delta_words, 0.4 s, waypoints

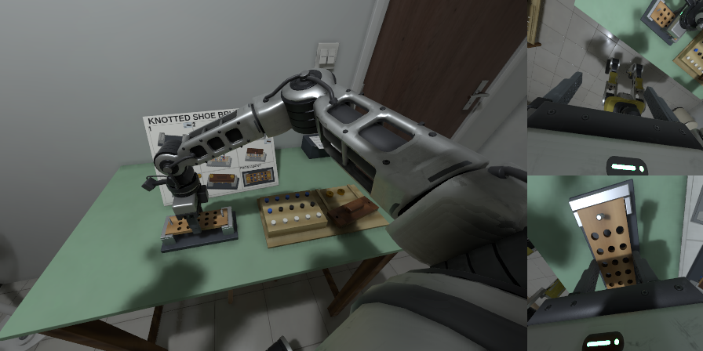R -187 412 309, 0 100 0, -20 0 98, 58. L -270 65 60, 0 100 0, 86 0 52, 110. Base. Head -31 39. Camera 472, 0 63 78, 100 0 0

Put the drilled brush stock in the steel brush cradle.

R down 2 away 1 tipright 1 open 15 L right 0 B500500500
